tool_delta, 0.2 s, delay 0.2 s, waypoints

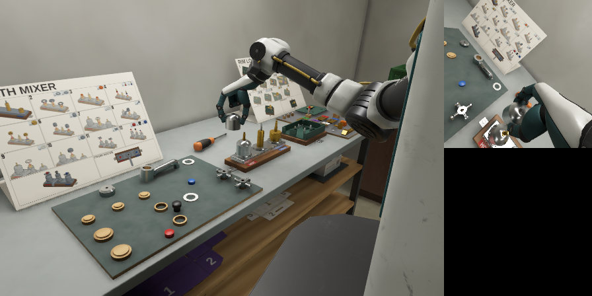R 40 281 876, 0 100 0, -90 0 43, 41, tips 15 19 124, 24 74 125, 6 75 125, -10 42 57, -21 40 52. Base. Camera 434, 1 39 92, 100 -2 0

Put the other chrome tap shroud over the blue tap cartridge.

R415457474500500533486t501511498i499494499m500495498r499501499l500500500 B500500500
